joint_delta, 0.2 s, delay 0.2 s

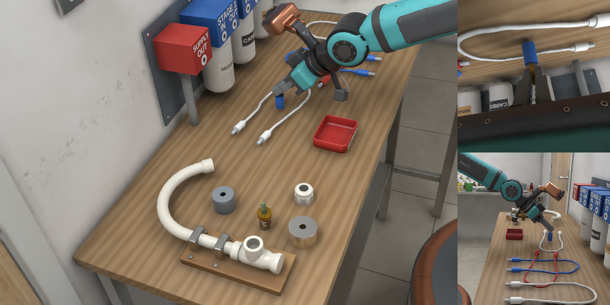R joints -8 -11 129 -1 16 1, 653 86 63, 72 10 -69, -14 99 0, 6. Camera 104 885 755, 50 -55 -67, -80 -59 -11

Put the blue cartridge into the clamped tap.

R433466487518545479494
